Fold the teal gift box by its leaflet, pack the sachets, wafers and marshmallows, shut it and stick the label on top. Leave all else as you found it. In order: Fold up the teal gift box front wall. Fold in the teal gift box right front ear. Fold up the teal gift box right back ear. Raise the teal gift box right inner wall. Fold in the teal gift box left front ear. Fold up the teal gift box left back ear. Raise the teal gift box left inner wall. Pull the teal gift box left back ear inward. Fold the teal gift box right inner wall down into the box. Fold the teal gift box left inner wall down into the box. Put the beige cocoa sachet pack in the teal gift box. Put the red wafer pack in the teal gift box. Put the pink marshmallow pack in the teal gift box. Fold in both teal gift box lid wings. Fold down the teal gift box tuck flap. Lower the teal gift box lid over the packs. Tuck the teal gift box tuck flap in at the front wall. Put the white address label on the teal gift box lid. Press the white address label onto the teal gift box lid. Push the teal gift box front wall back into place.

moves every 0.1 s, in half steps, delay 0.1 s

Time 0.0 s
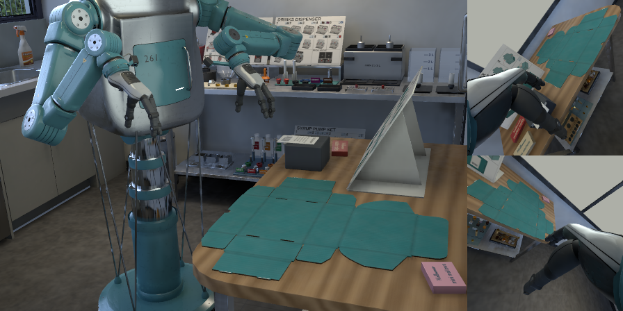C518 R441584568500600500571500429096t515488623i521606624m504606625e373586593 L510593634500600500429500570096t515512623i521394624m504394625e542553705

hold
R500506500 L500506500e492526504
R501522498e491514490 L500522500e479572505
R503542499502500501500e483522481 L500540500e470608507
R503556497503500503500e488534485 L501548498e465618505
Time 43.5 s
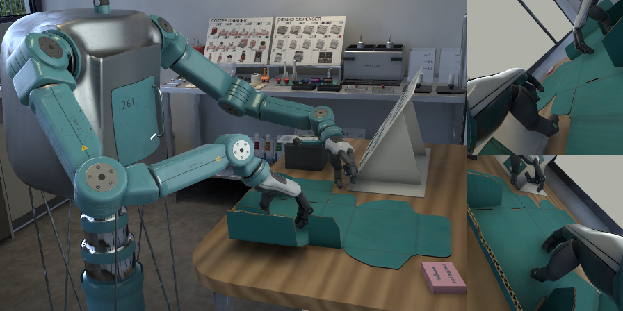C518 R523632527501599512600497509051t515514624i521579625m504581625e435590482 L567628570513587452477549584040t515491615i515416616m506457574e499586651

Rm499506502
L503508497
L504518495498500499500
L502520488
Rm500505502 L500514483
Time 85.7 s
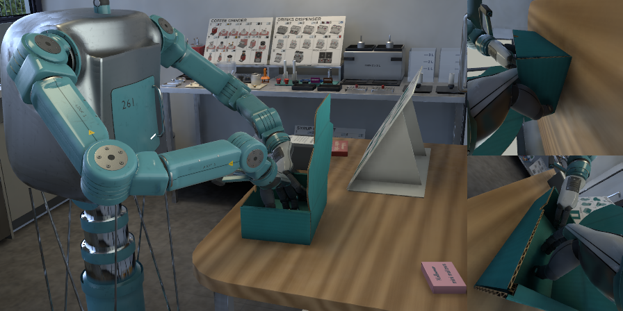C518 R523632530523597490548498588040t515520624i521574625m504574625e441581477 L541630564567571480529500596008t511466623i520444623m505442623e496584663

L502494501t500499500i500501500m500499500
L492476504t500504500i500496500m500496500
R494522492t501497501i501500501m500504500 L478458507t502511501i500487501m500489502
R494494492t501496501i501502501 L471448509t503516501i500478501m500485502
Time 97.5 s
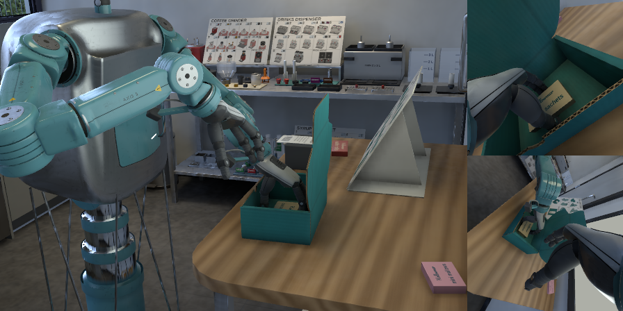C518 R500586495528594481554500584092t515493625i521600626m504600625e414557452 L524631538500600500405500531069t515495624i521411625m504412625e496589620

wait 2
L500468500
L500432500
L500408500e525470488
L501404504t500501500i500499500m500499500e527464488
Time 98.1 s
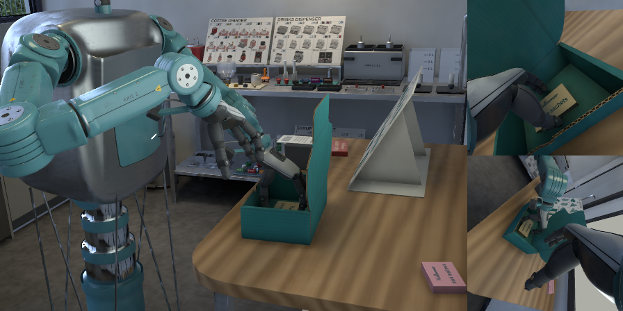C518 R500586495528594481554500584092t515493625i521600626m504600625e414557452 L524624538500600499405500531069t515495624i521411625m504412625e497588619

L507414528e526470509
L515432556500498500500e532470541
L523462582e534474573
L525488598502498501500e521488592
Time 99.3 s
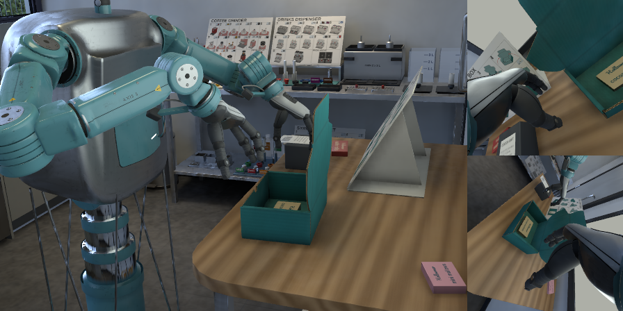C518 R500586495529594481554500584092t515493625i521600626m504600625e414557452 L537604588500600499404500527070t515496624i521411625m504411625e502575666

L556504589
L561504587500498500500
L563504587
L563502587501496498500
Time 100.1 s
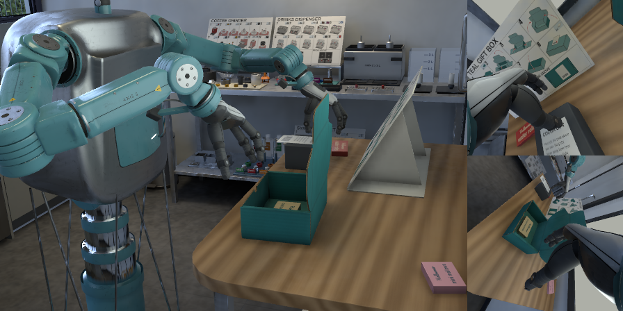C518 R500586495529594481554500584092t515493625i521600626m504600625e414557452 L562606627499600500403499525070t515496624i521411625m504411625e492561689

L548510595
L545512596500498500500
L543512595
L541510595501498498500
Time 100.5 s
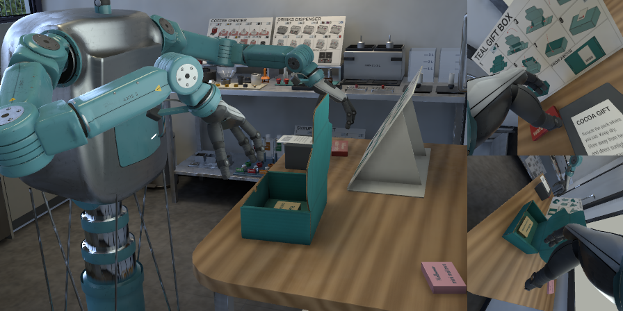C518 R500586495529594481554500584092t515493625i521600626m504600625e414557452 L572608647499600500403499524070t515496624i521411625m504411625e489557693

L536510585501498498500
L530510567
L517506538500498500500
hold
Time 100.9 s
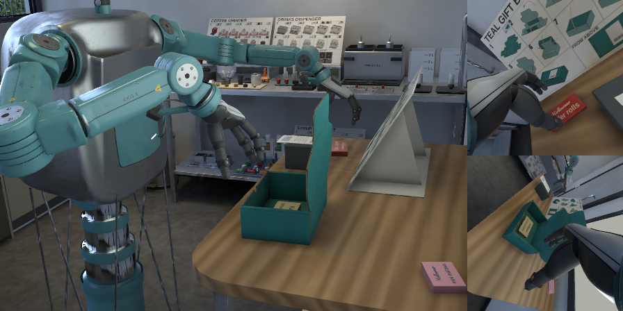C518 R500586495529594481554500584092t515493625i521600626m504600625e414557452 L580611665500600500403500523070t515496624i521411625m504411625e489557693

hold
L500500500
L500504500
L501522498
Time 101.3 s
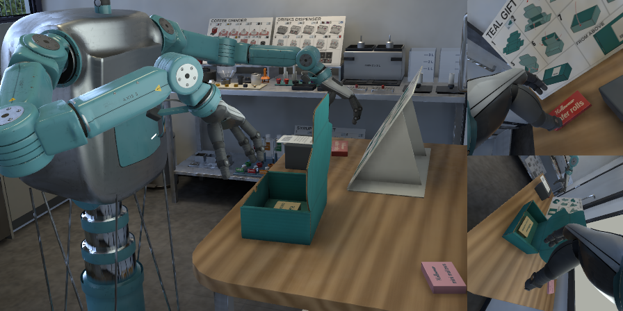C518 R500586495528594481554500584092t515493625i521600626m504600625e414557452 L581611667500600500403500522070t515496624i521411625m504411625e489557693

L499544497500498500500
L499556497
L499558497500498500500
L498554499
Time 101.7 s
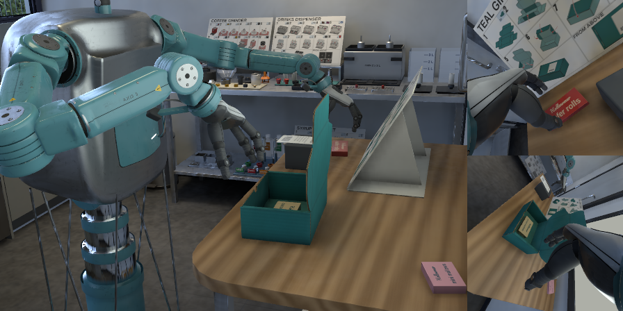C518 R500586495528594481554500584092t515493625i521600626m504600625e414557452 L581619666500600500402500521070t515496624i521411625m504411625e489560692

L498550499t500497500i500503500m500503500
L500546500t500495500i500505500m500505500
L500540500i500505500m500505500
L500524500t500498500i500501500m500501500
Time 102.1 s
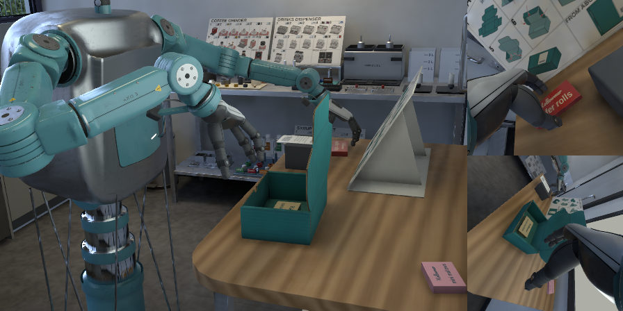C518 R500586495528594481554500584092t515493625i521600626m504600625e414557452 L581630666500600500402500521065t515494624i521413625m504413625e490565689

Lt500494500i500504500m500502500
L500500500t500499500i500501500m500501500
Lt500495500i500504500m500502500
Lt500491500i500507500m500505500
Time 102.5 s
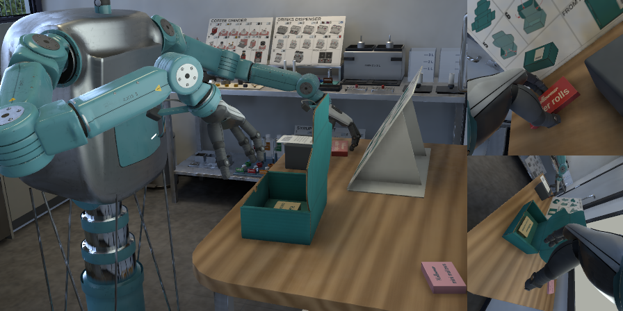C518 R500586495528594481554500584092t515493625i521600626m504600625e414557452 L581633666500600500402500521057t515489624i521417625m504416625e490566688

Lt500496500i500505500
Lt500496500i500505500m500505500
Lt500502500i500499500m500505500
Lm500505500
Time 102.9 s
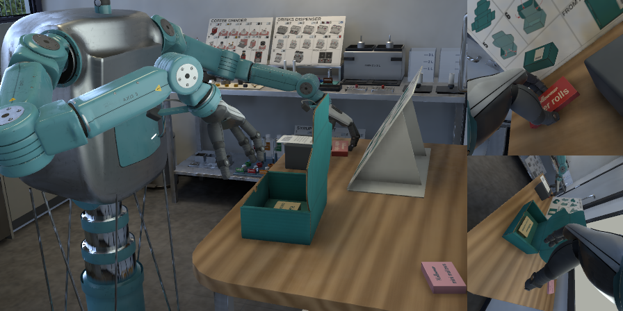C518 R500586495528594481554500584092t515493625i521600626m504600625e414557452 L581633666500600500402500521048t515485625i521421625m504421625e490566688

Lt500498500i500502500m500500499
Lt500491499i500506500m500500499
Lt500485498i500509499m500501499
Lm500504500
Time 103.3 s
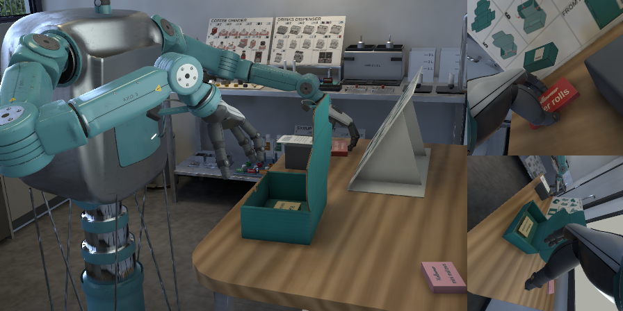C518 R500586495528594481554500584092t515493625i521600626m504600625e414557452 L581633666500600500402500521047t515485625i521422625m504422625e490566688

L500496500t501487498i500510499m500506500
L500476500
L500452500
L500430500t501487498m500505499
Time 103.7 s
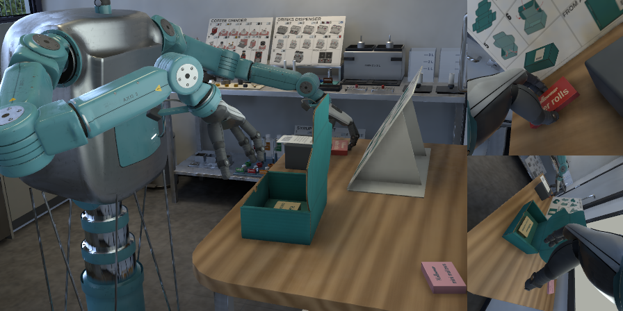C518 R500586495528594481554500584092t515493625i521600626m504600625e414557452 L581631666499600500402500521045t515483624i522423626m504423626e489565689

L500420500
L503422499
L501432498
L500458500
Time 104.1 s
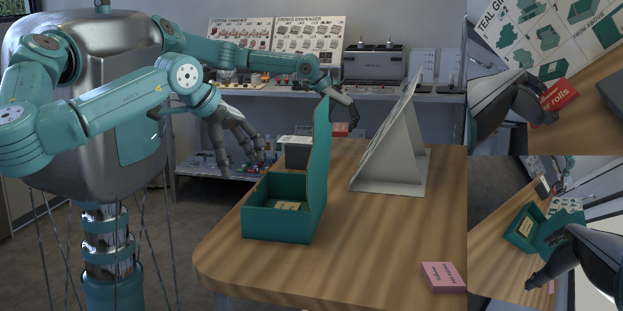C518 R500586495528594481554500584092t515493625i521600626m504600625e414557452 L581615666500600500402500521045t515483624i522424626m504423626e489559692

hold
hold
hold
L478498467e492488510
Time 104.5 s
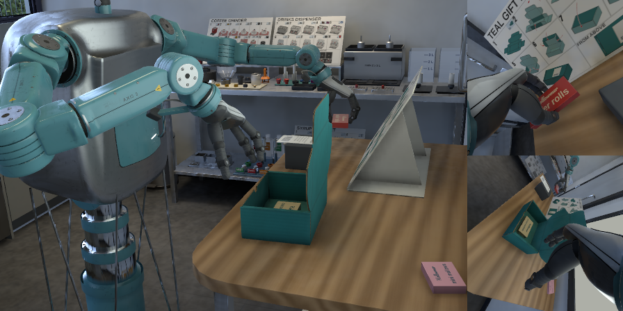C518 R500586495528594481554500584092t515493625i521600626m504600625e414557452 L581610666500600500402500521045t515483624i522424626m504423626e489557693

L453494433e485478518
L440494418500502500500
L438494415500504500500
L439496413
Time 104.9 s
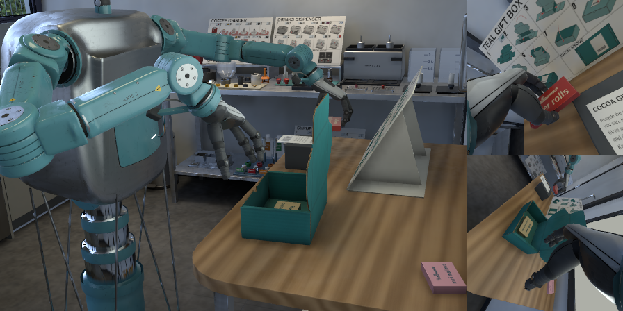C518 R500586495528594481554500584092t515493625i521600626m504600625e414557452 L571609652500600500402500522045t515483624i522424626m504423626e486554696

L439494413499502502500
L437494413499504502500
L437494413
L440496411500504500500
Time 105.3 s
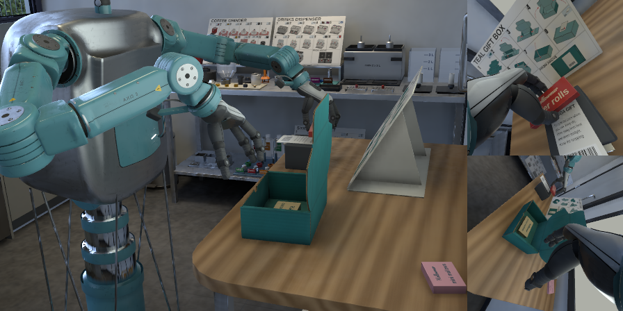C518 R500586495528594481554500584092t515493625i521600626m504600625e414557452 L557607634500600500403500524045t515483624i522424626m504423626e486555696

L442494410
L445494409
L447496408499502502500
L453496403499504502500
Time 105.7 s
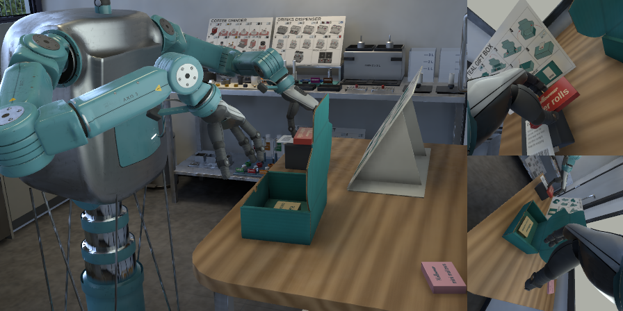C518 R500586495528594481554500584092t515493625i521600626m504600625e414557452 L545606614500600500403500525045t515483624i522424626m504423626e490564689

L458498401500504500500
L465498399e539542412
L469498398500502500500t502486498i499509498
L473500395500504500500
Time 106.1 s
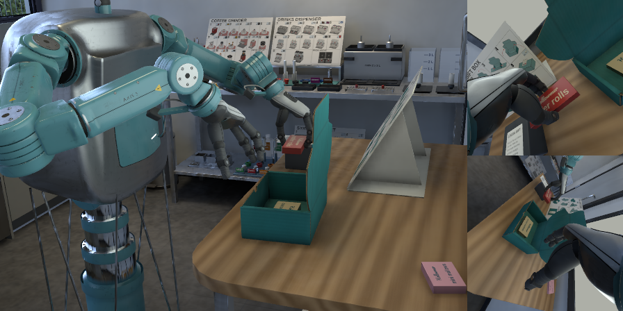C518 R500586495528594481554500584092t515493625i521600626m504600625e414557452 L536606593500600500404500527045t515483624i522424626m504423626e498575672

R500500500 L475502396
L477500395
L477500395500502500500
L476500397e511504400
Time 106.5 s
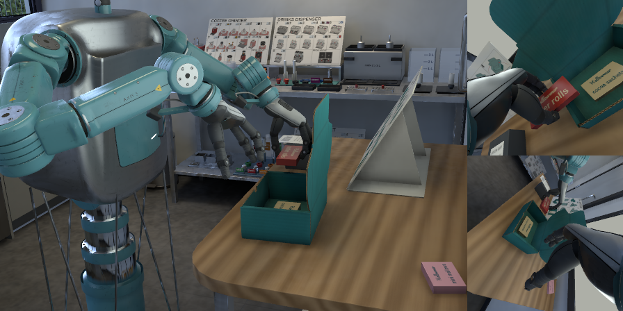C518 R500586495528594481554500584092t515493625i521600626m504600625e414557452 L531606570500600500404500529045t516483624i521424625m504423625e504581649

L478500397498502499500e506498403
L478504397498502499500e497496404
L478512404
L485540433498502499500
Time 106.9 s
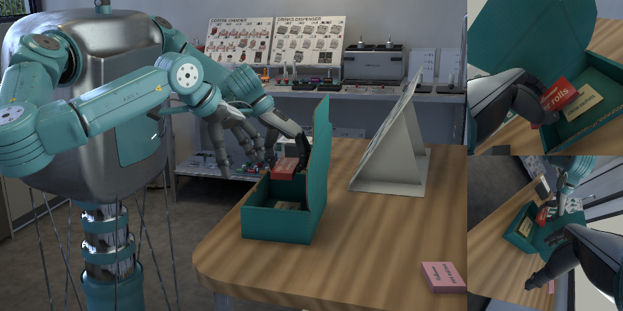C518 R500586495528594481554500584092t515493625i521600626m504600625e414557452 L526607548500600500405500530045t516483624i521424625m504423625e505581627

L493568466
L499576491
L500568500
L499552502
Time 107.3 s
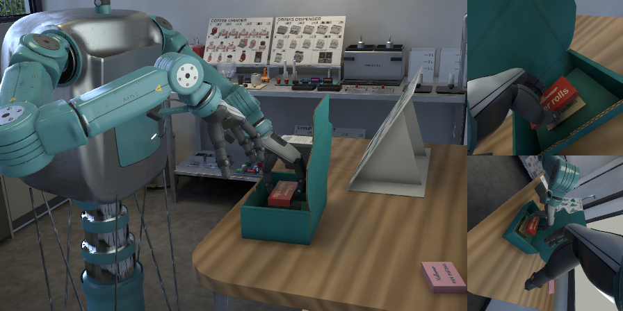C518 R500586496528594481554500584092t515493625i521600626m504600625e414557452 L525620541500600500405500531045t516483624i521424625m504423625e500585620

L499538502500500500500t500490499i500507499m500503499
L500522500t500497500i500502500m500501500
Lt500501500i500499500m500499500
L500500500t500501500i500498500m500498500
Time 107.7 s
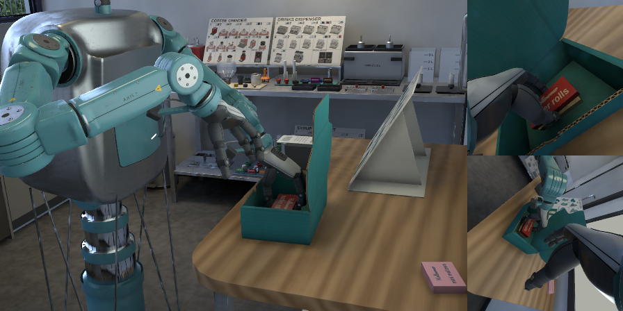C518 R500586495528594481554500584092t515493625i521600626m504600625e414557452 L525627541500600500405500531046t516484625i521423625m504423625e498588621

Lt500501500i500498500m500498500
Lt500502500i500498500m500497500
Lt500505500i500495500m500495500
Li500495500m500495500
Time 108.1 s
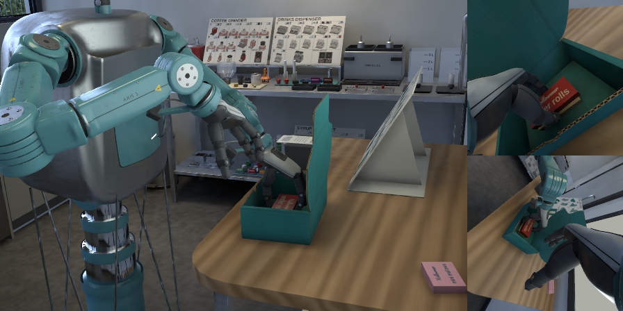C518 R500586495528594481554500584092t515493625i521600626m504600625e414557452 L525627541500600500405500531051t516486625i521421625m504420625e498588621

Lt499504500
hold
hold
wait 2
R505512491504514501500t500504500i500495500m500495500 L500468500e513486498
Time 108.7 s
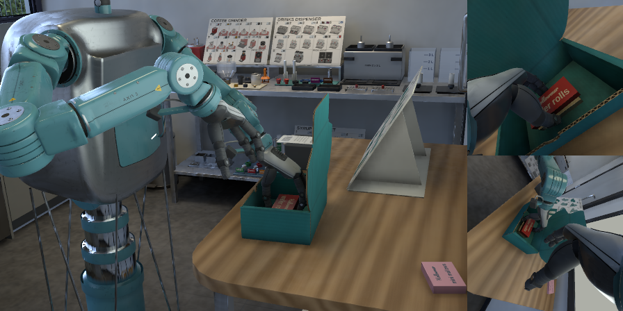C518 R500586495528594481554500584092t515493625i521600626m504600625e414557452 L525627541500600500405500531060t515491625i521416625m504416625e498588621

R508522482509530503500 L500434500e523474495
R510528478511534506500m500495500 L502410505500502500500
R510528478511534506500t500503499i500496499m500496500 L502404511503508499500t500503500i500497500m500497500
R510526478511534504500t500503500i500497500 L505422529504518495500t500508500i500491500m500491500
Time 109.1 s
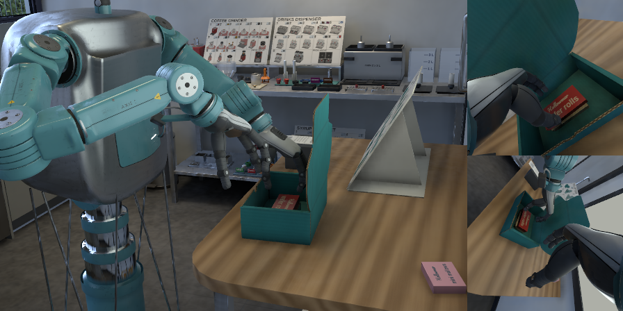C518 R501590492522596482570497572083t515498625i521595626m504595625e413558452 L525612541500600500405500532060t515491625i521416625m504416625e502584621

R510526478509534503500t500501500i500499500m500499500 L509448548505528493500t500513500i500486500m500486500
R514526477509534505500t500508501i500495501m500496500 L511468559506534494500t500513500i500488500m500487500
R521526476511534506500t500502500i500499500m500499500 L511478559506536494500i500492500
R529524472511534506500 L511482559505536491500e512478580
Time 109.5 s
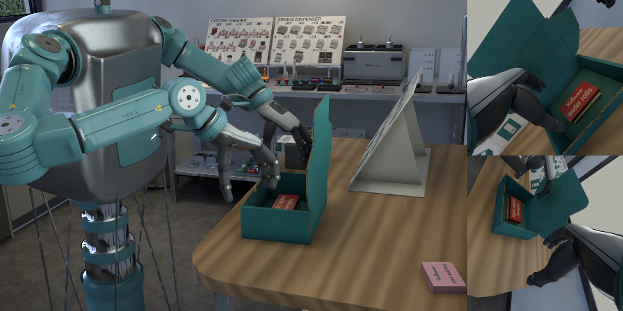C518 R504596487514598485586495551073t515503625i521591626m504592625e412560452 L527602552506600503414503552089t515505625i521402626m504402626e507579630

R536522468509534505500 L511484559505534491500e510476582
R550520465509534505500i500501500 L511484559506534494500
R567518460509534503500t500499500i500501500 L511484559506534494500
R581512454509532503500e564506524 L511482559505534493500
